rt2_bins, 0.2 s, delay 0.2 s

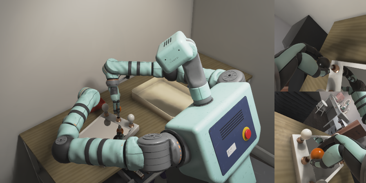R 615 0 110, 0 0 -100, -74 68 0, 28, tips 14 18 105, 18 60 105, 3 59 105. L 650 240 111, 0 0 -100, -51 -86 0, 29, tips 13 -18 104, 18 -60 106, 3 -59 105. Base. Camera -232 676 995, 58 -56 -59, -71 -70 -4

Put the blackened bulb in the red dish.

0 127 122 147 129 127 102 213 128 128 128 128 128 128 128 128 128 132 124 147 128 126 110 212 128 128 128 128 128 128 128 128 128 128 128 128
